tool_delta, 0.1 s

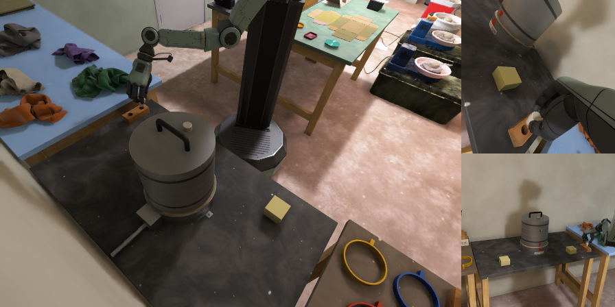R -354 717 887, -21 98 -5, -16 -8 -98, 20, tips 20 36 149, 28 75 150, 6 74 150, -16 69 146. Base. Camera 816, 6 78 63, 100 -8 0

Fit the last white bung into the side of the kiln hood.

R519509489494489488485t501512497i499492498m500496499r500500500 B500500500
